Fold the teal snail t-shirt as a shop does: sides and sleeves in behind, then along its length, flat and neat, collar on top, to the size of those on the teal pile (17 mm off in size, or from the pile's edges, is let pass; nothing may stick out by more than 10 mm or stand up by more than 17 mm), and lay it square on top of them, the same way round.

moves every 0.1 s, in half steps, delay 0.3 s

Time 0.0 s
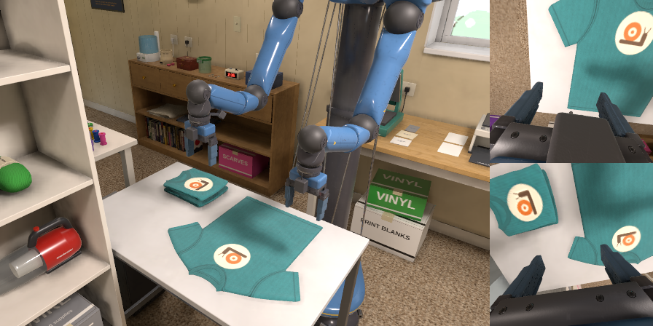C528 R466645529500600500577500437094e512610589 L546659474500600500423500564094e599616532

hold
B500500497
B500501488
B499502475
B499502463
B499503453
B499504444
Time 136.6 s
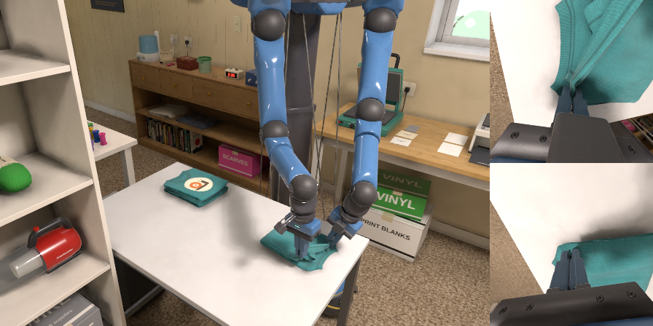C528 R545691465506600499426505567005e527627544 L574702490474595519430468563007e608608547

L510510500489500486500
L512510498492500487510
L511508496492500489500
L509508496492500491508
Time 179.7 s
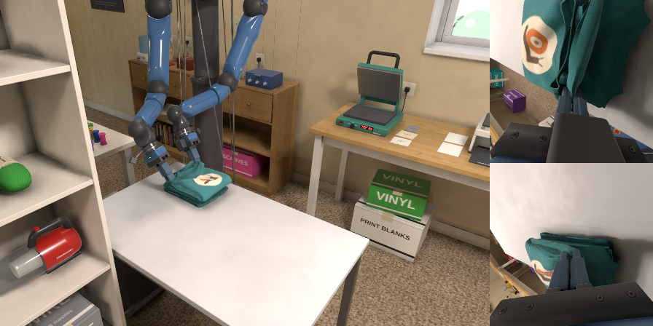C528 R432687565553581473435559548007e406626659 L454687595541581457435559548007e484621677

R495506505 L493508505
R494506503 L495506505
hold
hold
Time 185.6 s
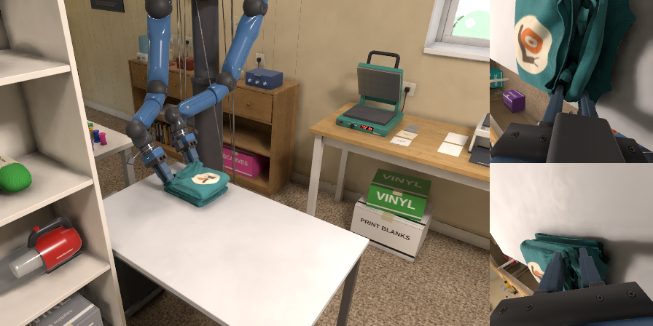C528 R429689567553581473435559548028e405627661 L452689598540581457435559548028e482620678

R489480508505500505500 L490480510503500507500
R491478506505500507500 L491478508505500507500
R493476505506500509500 L495476505508500509500
R494476503508500511500 L494476503508500511500
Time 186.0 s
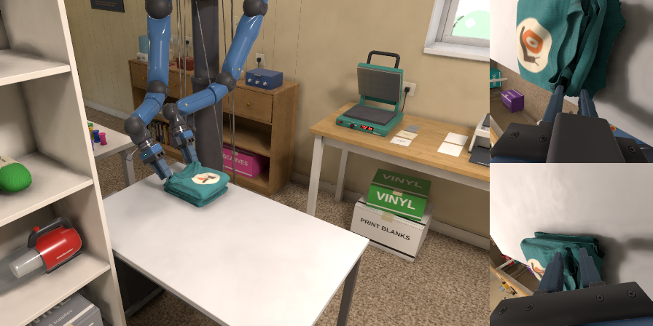C528 R426686569551582475434556549028e405628663 L449686599539582458434557549028e482621679

R496476503508498513500 L496478503508500511500
R498476502508498513500 L496478503510500512500
R498478502510500512500 L498478502511500514500
R500482502510502512500 L500480500508500513500
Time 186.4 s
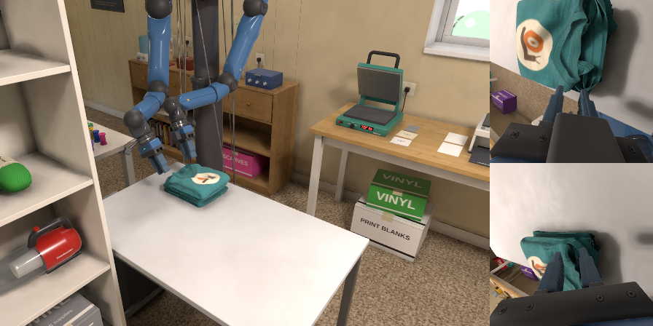C528 R425681571546587479430549552028e405628662 L447681601533586462430549552028e484622679

R500488500 L500490500
hold
R498500500500500500500
L500498502500500500500
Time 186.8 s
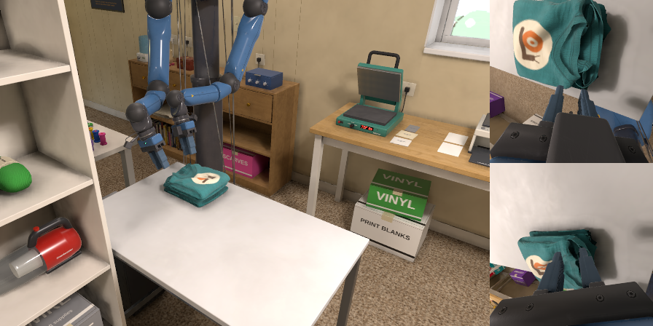C528 R424676571537592486426538555028e407626659 L447676601524592469426538555028e486622679

hold
L500500500
hold
hold
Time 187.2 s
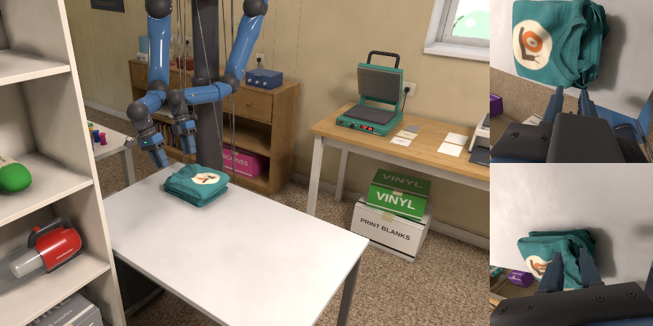C528 R424676571536592486426537556028e407626659 L447676601524592469426538555028e486622679

hold
R507504505500500502500 L507498505502500502532
R514508510498500502500 L514496510503500504500
R518510511498500502500 L519494513503498506500
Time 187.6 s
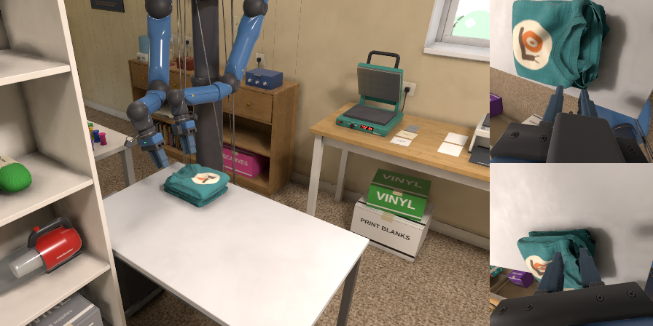C528 R424676571536592486426537555028e407626659 L447676601524592469426538555028e486622679

R519510513499500504500 L521492514505500507500
R521510514499502506500 L523490516505500507500
R523514516499502504500 L523490516505500507500
R523514516497502505500 L525492516505500507500
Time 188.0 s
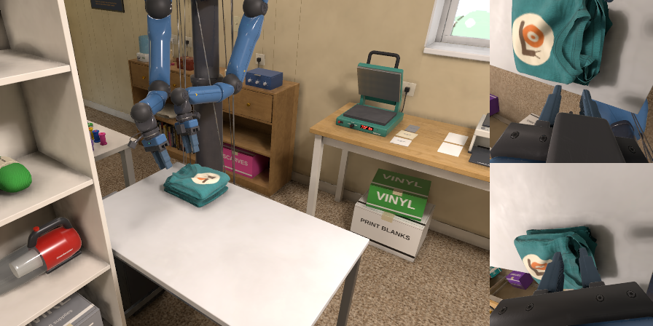C528 R427678573534593486425536555028e408627661 L450675603521594471424534556041e489624680

R523514516497502505500 L525492516505500507500
R525514516499502504500 L526490518505500507500
R525514514499502504500 L526490518505500507500
R521514514499500504500 L523492516505500507500
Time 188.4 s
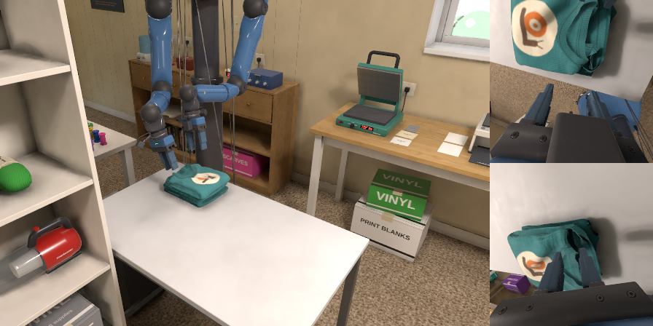C528 R432681576530594484425534556028e410628665 L455673607515596475423527557060e494626684

R519512513499500504500 L521492512505500505500
R516510511499502504500 L519494513505500505500
R514508510 L514494510
R507504505498500502500 L507498507502500502500
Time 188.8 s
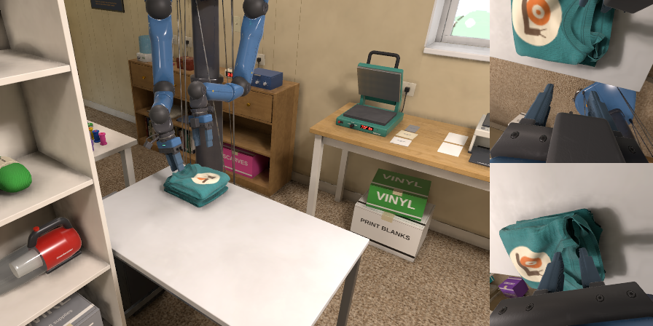C528 R437684579527595483424532556028e411629668 L461671610510597479422520559060e499628687

R502500502
hold
hold
R500504502
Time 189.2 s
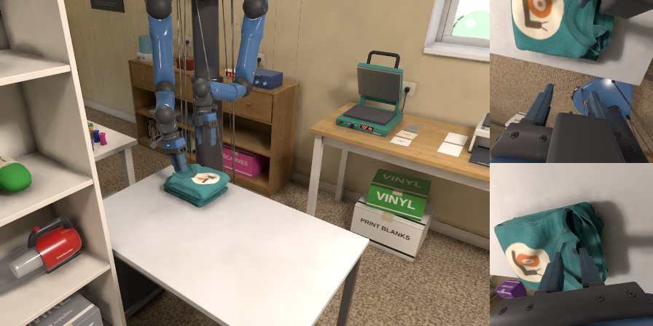C528 R440685581524595481423531556028e412630670 L463670612507598482421517559060e501629689

R500510502 L500498500
R500514502
R502516502
R502516502
R502516502
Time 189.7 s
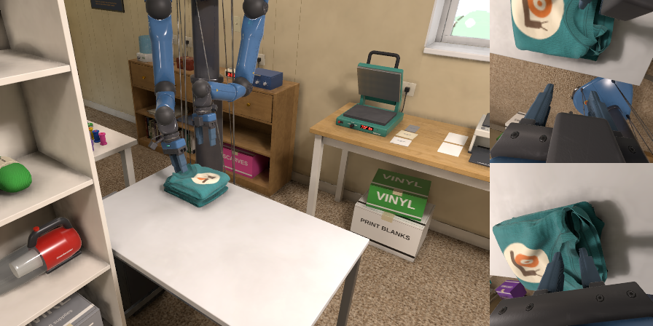C528 R440686581525595481423531557028e412630671 L463670612508598482421517559060e501629689

R500514502
R500510502
R500506502
hold
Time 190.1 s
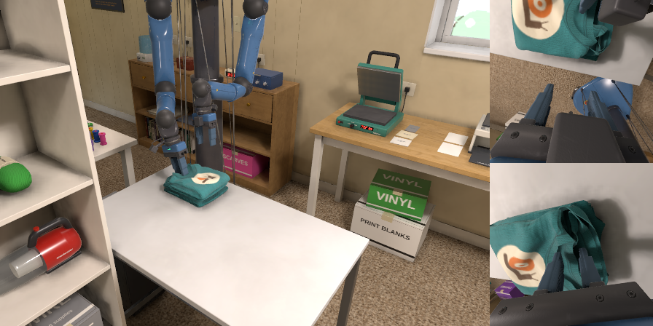C528 R440690581525595481423531557028e412630671 L463670612508598482421517559060e501629688

hold
hold
R502502500505500503496
R504500499508500509492
R504500499508500509500
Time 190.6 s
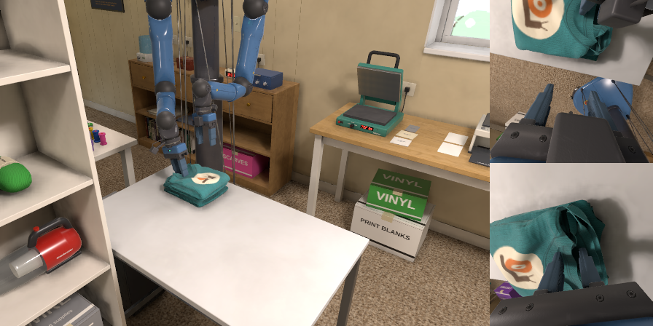C528 R440691581525595481423531556028e412630671 L463670612508598482421517559060e501629688

R506500497505500507490
R504498497503500507500
R502498500503500506496
R504498497
